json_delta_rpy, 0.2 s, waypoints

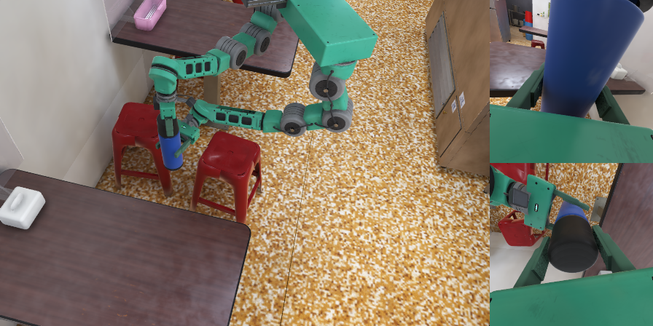R 528 127 271, 1 -1 -100, 20 98 0, 71. L 549 142 158, 75 66 0, 66 -75 -1, 72. Base. Camera 696 1105 1319, -27 -56 -79, -93 35 8

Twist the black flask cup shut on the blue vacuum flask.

{"right": {"position": {"x": -0.1, "y": 0.0, "z": 0.9}, "rotation": {"roll": 0.3, "pitch": 0.4, "yaw": -2.0}, "grip": 0.92}, "left": {"position": {"x": -0.6, "y": 1.8, "z": 0.9}, "rotation": {"roll": -0.5, "pitch": -0.3, "yaw": 1.9}, "grip": 0.60}}
